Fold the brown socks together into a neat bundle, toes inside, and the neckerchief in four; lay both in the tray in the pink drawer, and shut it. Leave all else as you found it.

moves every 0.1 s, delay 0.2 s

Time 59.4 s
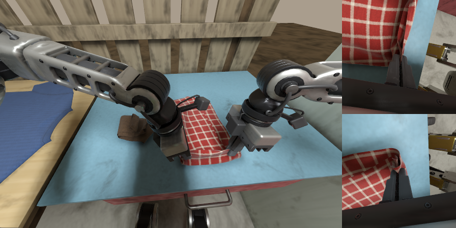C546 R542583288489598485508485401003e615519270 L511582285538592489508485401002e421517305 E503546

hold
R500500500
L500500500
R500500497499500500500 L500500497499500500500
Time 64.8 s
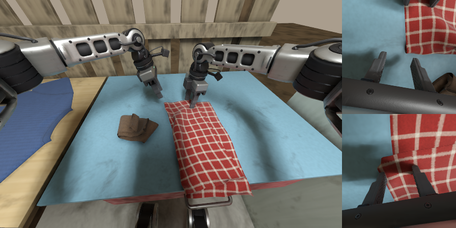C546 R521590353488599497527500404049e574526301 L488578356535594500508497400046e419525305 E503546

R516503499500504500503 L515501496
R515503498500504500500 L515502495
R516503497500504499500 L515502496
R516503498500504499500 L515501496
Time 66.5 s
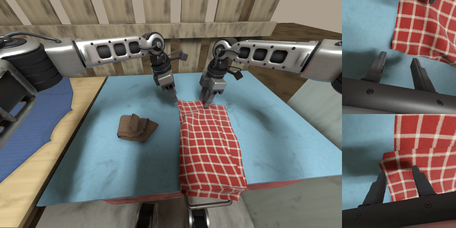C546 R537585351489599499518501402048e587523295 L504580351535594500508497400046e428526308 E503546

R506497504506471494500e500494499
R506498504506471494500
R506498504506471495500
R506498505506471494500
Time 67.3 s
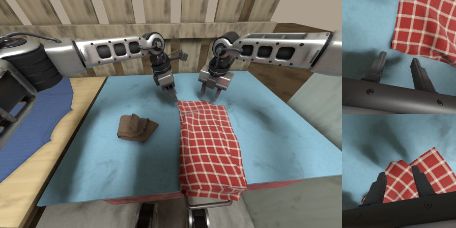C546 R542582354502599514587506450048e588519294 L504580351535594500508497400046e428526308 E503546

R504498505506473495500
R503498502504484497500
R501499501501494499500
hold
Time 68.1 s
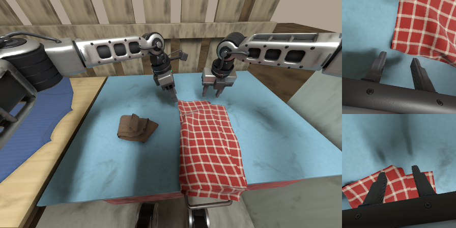C546 R544581357502597524600500491048e592518292 L504580351535594500508497400046e428526308 E503546

R497516500500500500487
R498509500
R495503501500500500490
R494503500500500500490
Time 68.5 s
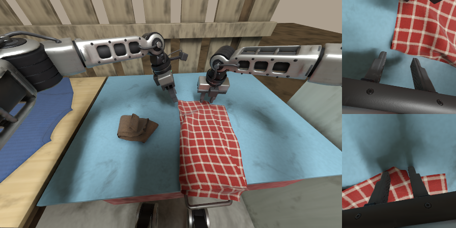C546 R541590357502597524600500491035e590522294 L504580351535594500508497400046e428526308 E503546

R494503500500500500490
R494503500500500500490
R494503500499500500493
R494503500499500500493
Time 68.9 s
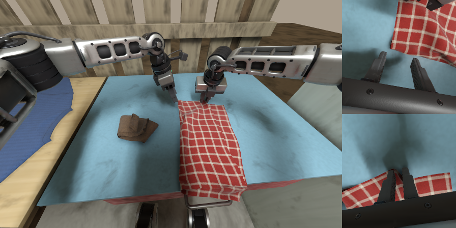C546 R538590357502597525600500491014e589522295 L504580351535594500508497400046e428526308 E503546

R494503500500500499495
hold
R499501499499500500500
R501490497
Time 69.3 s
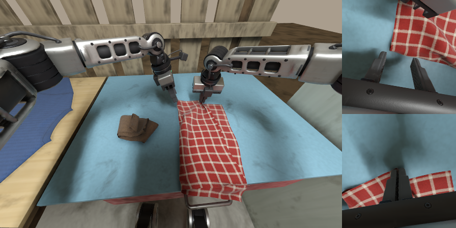C546 R536590357502597525600500491002e587522296 L504580351535594500508497400046e428526308 E503546

R503476495500501500500e505484495
R507467493501504500500
R509467491500506500500
R511472491499507500500
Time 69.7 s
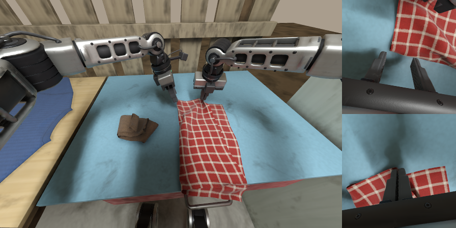C546 R537583356503597525599500490002e587519295 L504580351535594500508497400046e428525308 E503546

R513479492499509500500
R516493493500509500500
R518507493500508500500
R517518494500507500500
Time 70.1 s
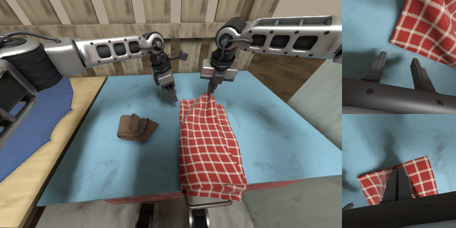C546 R542572352505597524598500478002e592513291 L504579351535594500508497400046e428525308 E503546

R515522496500505500500
R514523497500503500500
R511521498
R506513499
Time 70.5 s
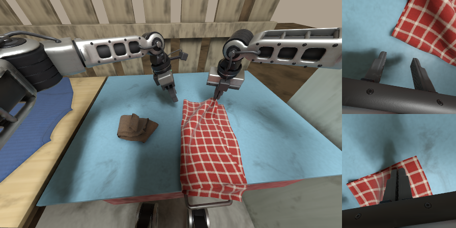C546 R549580350507597523595500469002e597515288 L504579351535594500508497400046e428525308 E503546

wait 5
R500500500500500500540
R500499500500500500540
R500499500500500500540
R500498500500500500540
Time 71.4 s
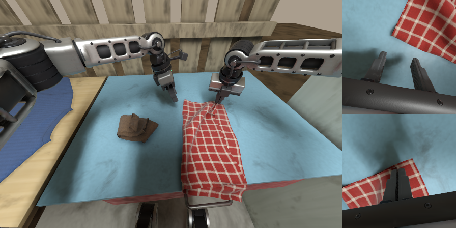C546 R551584349507597523595500469002e599518287 L504580351535594500508497400046e428525308 E503546

R500496500500501500540
R500488500499502500540 L501500500
R500482500499505501540 L502500501
R500487500498515503520 L506500501500502500500
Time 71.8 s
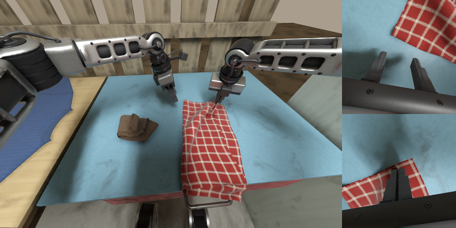C546 R551583349507597523595500468013e599518287 L504580351535594500508497400046e428525308 E503546

R500495500496524506506 L510500501500504500500
R500500500495528507500e493498505 L512500502500504500500
R499501500494529507500 L512500502500504500500
R499501501494529506497 L512500502500505500500
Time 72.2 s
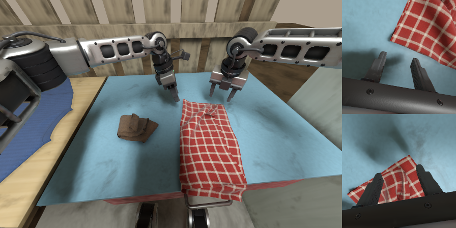C546 R551578349507598518586503449059e598516288 L507579352535594499505497400046e431526308 E503546

R499502501495529507494 L512500502500505500500
R499501501495529507500 L512500502500504500500
R499500501495529507500 L512500502500504500500
R498501501495529506500 L511500502500504500500
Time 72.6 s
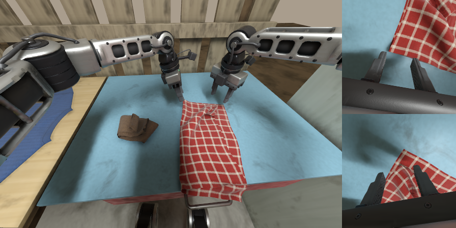C546 R551579349502600508555505417053e595516290 L512580353534594496498497400046e437527309 E503546

R499501501495529506495 L511500502500504500500
R499500501495529507500 L512500502500505500500
R499500501495527507500 L512500502500505500500
R499500501497517504500 L507500501
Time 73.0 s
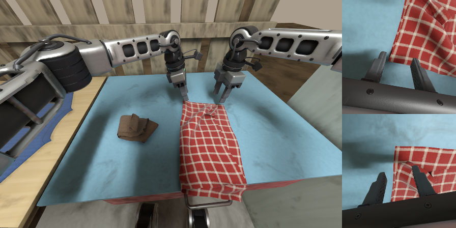C546 R550579350494600501514501401048e594518290 L517580354534594494492496400046e444527309 E503546

hold
hold
hold
R496510497 L500508497
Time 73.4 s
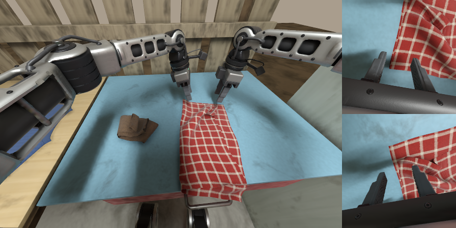C546 R550579350488599498487497401048e595519290 L520580354534594492487496401046e449528309 E503546

R492519495500500500500 L499516494
R491522494 L499519494
R492519495 L499516495
R496516497 L500515497
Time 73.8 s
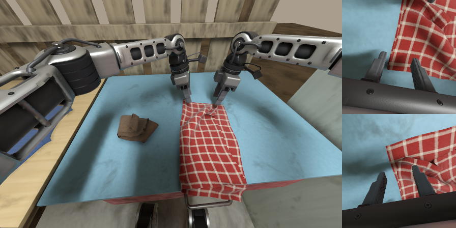C546 R548583349488599498487497401048e595521290 L520583353534594492487496401046e447529309 E503546

R499513499500500500488 L500513499500500500490
R500507497 L500507497
R499502495500500500481 L499503494500500501490
R500502494 L499503493500500501490
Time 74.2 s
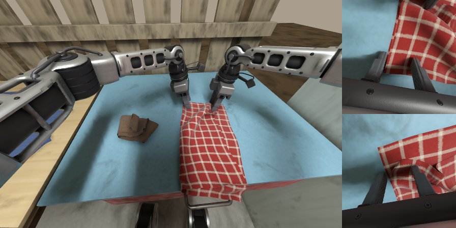C546 R546590348488599498487497401044e595524291 L520589351534594493488497401041e446532309 E503546

R500503494500500500490 L499503493500500500490
R500503493500500500490 L498503493499500500490
R500503493499500500493 L499503493499500500490
R500503493499500500493e503495497 L499503493499500501492
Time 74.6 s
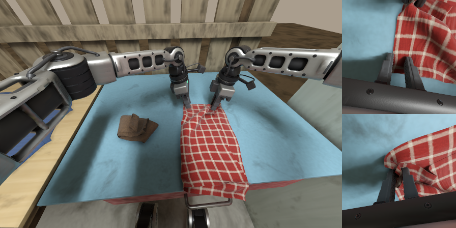C546 R546590346488599499487498401015e596523290 L520590349534594494488498401021e443532310 E503546

R500503493e503495497 L498503494499500501494
Re502499498 L498503496
R501501498 L499501498e499497500
R501492498 L499492499
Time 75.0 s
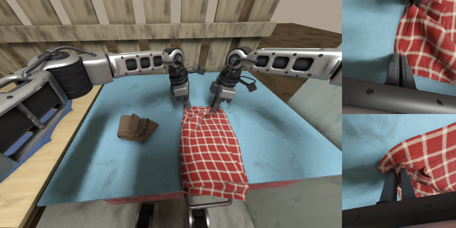C546 R545590343487599499487498401009e598522289 L519590346534594493488497401003e442532310 E503546

R501480499 L499480500
R499470500501499500500 L499470499501500500500
R497466499503499500500 L498466499503499500500
R494464498504499499500 L495463497505499499500
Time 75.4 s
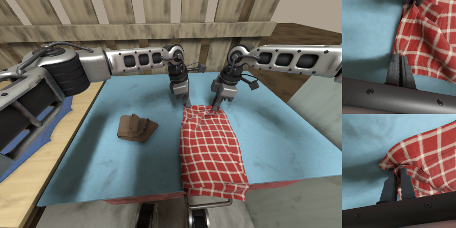C546 R546586342487599499487497401009e598520288 L519586346534594492488497401003e441529309 E503546

R493464498505499499500 L494463497505498499500
R495476499504499500500 L496477498503499500500
hold
L500500500500500500500
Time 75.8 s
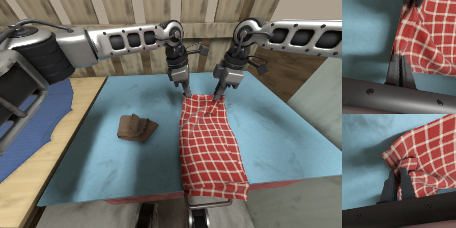C546 R543571342488599504489503401009e599513286 L517570345535594499489503401002e436521308 E503546

L500500500
hold
hold
hold
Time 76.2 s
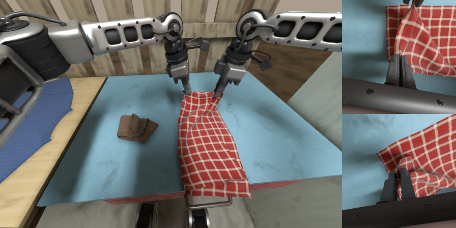C546 R543569342488599506489504401009e599512286 L517568344534594500490504401002e436519308 E503546

hold
R492508498499495500500 L492508495499496500500
R485516497497491500500 L485516489498492500500
R485519498497490500500 L484519489497490500500
R490519500498491500500 L489520491497491500500
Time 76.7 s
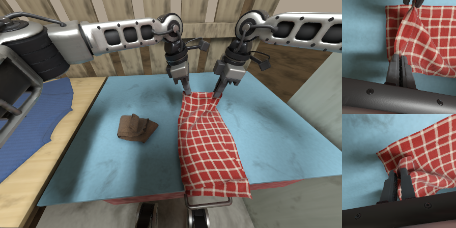C546 R542570341488599505492504400009e598513287 L516569344534594500492503400002e434520308 E503546

R498521504499492500500 L497521496498492500500
R505522507499493500500 L504522502499493500500
R510520509500496500500 L510520506500496500500
R512516509 L511516507500498500500
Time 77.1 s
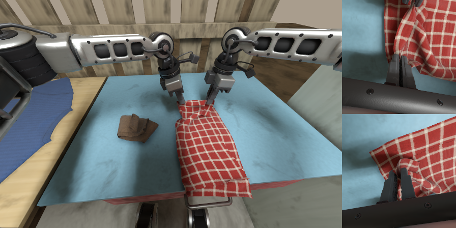C546 R538579342488599500506500400009e594517290 L511578340534594502506500400003e428523307 E503546

R508509506 L507509505
R503503502
hold
hold
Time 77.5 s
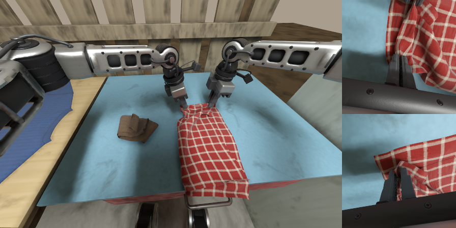C546 R542586345487599499510500400009e594521291 L515585342534594503510499400003e432526308 E503546

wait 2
R501500503 L498500503
R503501506500500500515 L495501506500500500522
R502501509 L495502509
R501501511500499500528 L496502511500500500528
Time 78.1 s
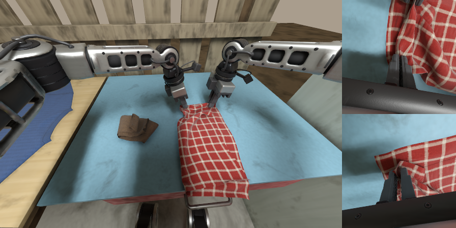C546 R542586346488599499509500400009e594521291 L515585343534594503510500400003e432526309 E503546

R500501512 L497501511
R501502512 L497501511
R503504514 L494504514
R505506518 L491506517
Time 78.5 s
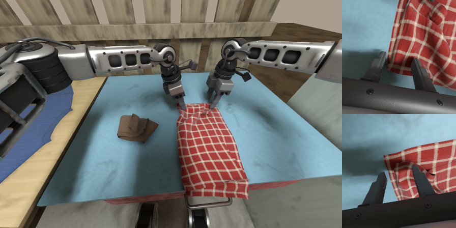C546 R543586350488599499510500401048e592522293 L513586347534594503510500400048e432528309 E503546

R504505521 L490505519
R504502521 L490502520
R504497519 L491497518
R503491515 L494492514
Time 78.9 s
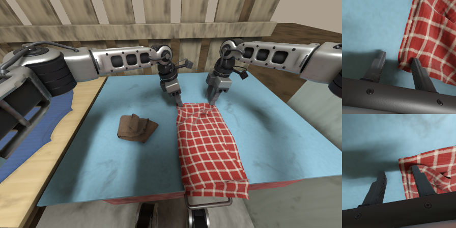C546 R544588357488599499510500401048e586525296 L509588354534594503510499400048e434530309 E503546

R499484502500501500500 L499484502
R495479488499502499500 L503479490500501500500
R490482476498502499500 L507482479499502500500e494486499
R486489471498502500500 L510489475497503500500
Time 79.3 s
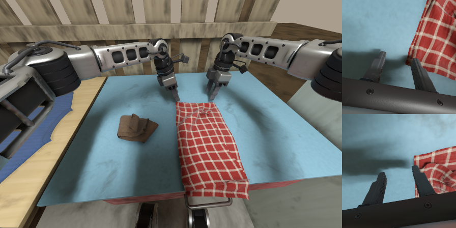C546 R545585363487599499510500400048e581524298 L507584359534594503510499400048e435529309 E503546

R491496479498502500500 L507495483
L502498494
hold
hold
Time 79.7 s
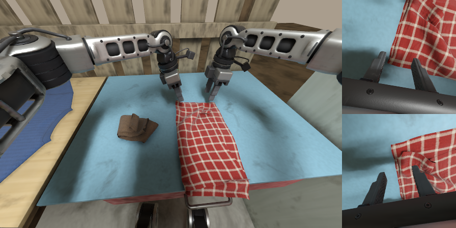C546 R541579353488599497507497400048e587520295 L510578351534594499506497400048e433524309 E503546

R499510497499503500500 L505510500499503500500
R498519495498506500500 L510520501498506500500
R500523495498506500500 L511524501498506500500
R500520496499505500500 L507520501499505500500
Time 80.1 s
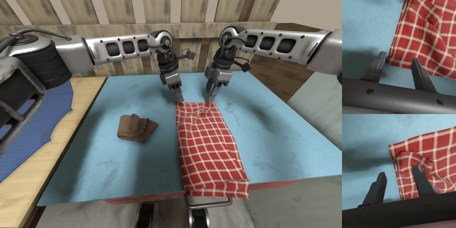C546 R541580352488599496505496400048e587520295 L511580351534594498505496400048e434525309 E503546

R499516497 L503517500
R499513499 L501513500
R500508500 L500508500
R500505500500500500491 L500505500500500500491
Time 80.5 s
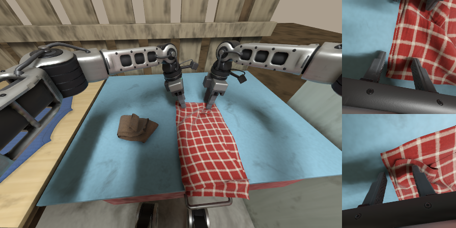C546 R540589350488599495498494400048e588524295 L514589351534594494498494400048e440531309 E503546

R500505498 L500505498
R500505495498500500490 L500505494499500500490
R500505493 L500505492
R500505491498499500490 L501505491498500501490
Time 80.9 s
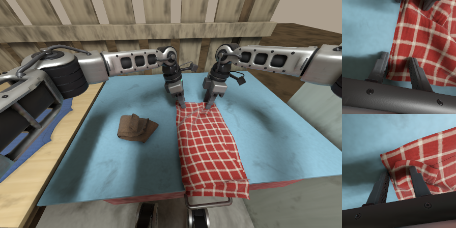C546 R540590351488599496497496400039e588524295 L514590352535594495498496400039e439531309 E503546

R500505491 L501505491
R501505494499500500490 L500505493499501501490
R501505493 L499504494
R501505494499500500495 L499505495499500500495
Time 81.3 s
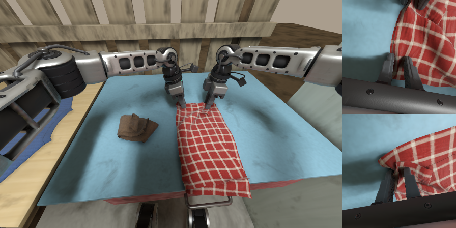C546 R540590348488599496498495400020e590524294 L514590349534594495498495400019e438531310 E503546

R501505494499500500495 L499505494499499500495
R501505494 L499505494
hold
R501503498 L500502498
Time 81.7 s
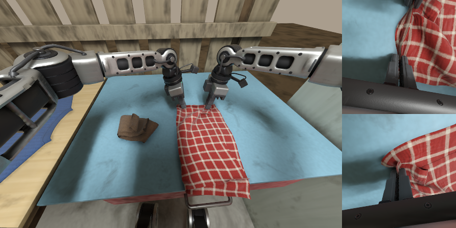C546 R540590346488599496498495400003e591524293 L514590347535594494498495400004e436531309 E503546

R501491499 L500491498499501501490
R501477499500500500500e502486497 L500477498500500501500
R498464498505499500500e506478493 L499464498505499500500
R496462497509499500500 L497461497509499500500
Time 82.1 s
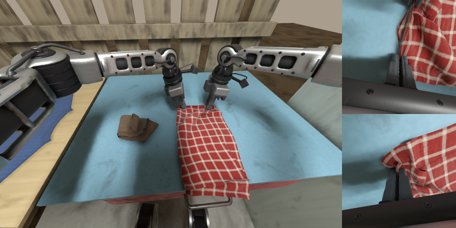C546 R540589345488599495498494400003e592523292 L514588346534594494498494400003e436530309 E503546

R497475498 L498475498507500500500
R499492499502500500500 L500492499
hold
hold
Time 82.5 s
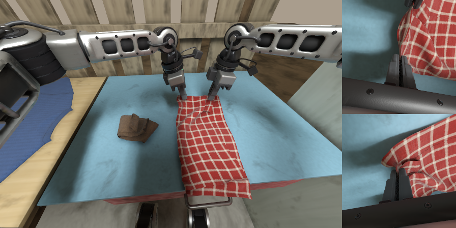C546 R539575344488599503498503400003e595515290 L514574345534594503498503400003e432522308 E503546

hold
hold
R499476500503499500500 L499476498504499500500
R498452499507498500500 L497452497507498500500
R497441497509498500500 L496441495509498500500
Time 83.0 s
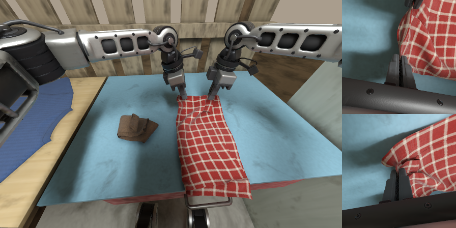C546 R539575344488599504498503400003e595515289 L514574345534594502498503400003e432522308 E503546

R497444497509498500500 L497444496509498500500e494467490
R497444498509498500500 L497445497508498500500e497467489
R497444497508497500500 L497444496508498500500
R497444498508497500500 L497444496508498500500
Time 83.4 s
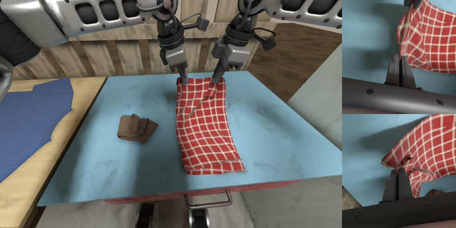C546 R538552343488598515501515401003e596506285 L512552343534593515501516401003e429509305 E503546

R497444498508498501500 L497444496508497501500
R497444498508498501500 L497443496509497501500
R496444498508498500500 L498443496509498501500
R496443498509498500500e489476490 L497444496508498501500
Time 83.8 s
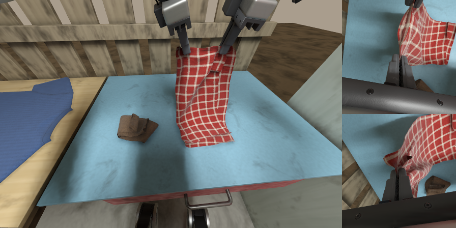C546 R537527342486595527505528404003e595496281 L511527341533590527505527404003e429496299 E503546

R497447498508498501500e489477490 L497448496507498500500
R499468498 L499468497505499500500
R499490500502500500500 L500490500
R500501502
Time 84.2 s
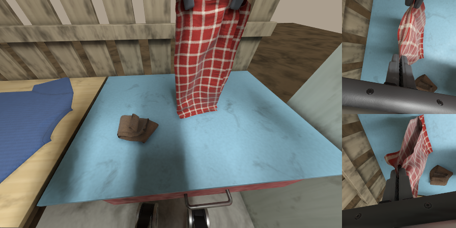C546 R535503341484591538507539408003e591487277 L510503339531587539507539408003e432485293 E503546

hold
hold
hold
hold
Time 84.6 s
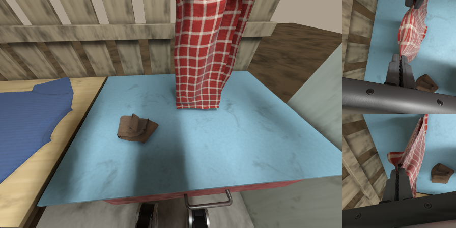C546 R535501341484591540507541409003e590486277 L510500339531586541507540409003e432484292 E503546

R501501501
hold
hold
hold
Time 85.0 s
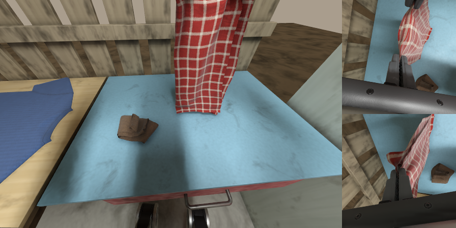C546 R535501341484591540507541409003e590486277 L510500339531586541507540409003e432484292 E503546

hold
hold
hold
hold
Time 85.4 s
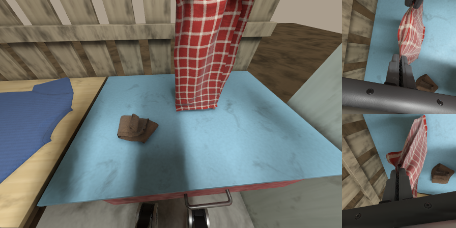C546 R535501341484591539507541409003e590486277 L510500339531586541507540409003e432484292 E503546

hold
hold
hold
hold
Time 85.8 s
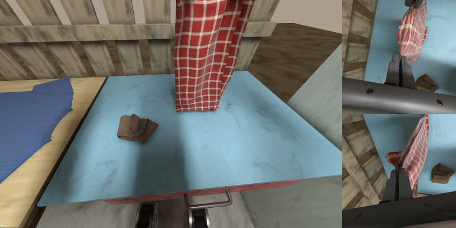C546 R535501341484591539507541409003e590486277 L510500339531586541507540409003e432484292 E503546

hold
hold
hold
hold
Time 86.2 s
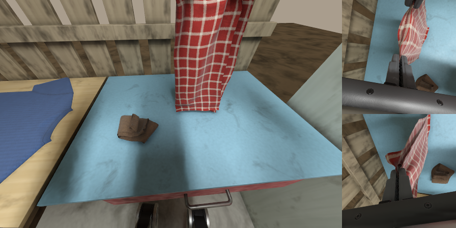C546 R535501341484591540507541409003e590486277 L510500339531586541507540409003e432484292 E503546

hold
hold
hold
R501507486498500500500 L501507486499501498500
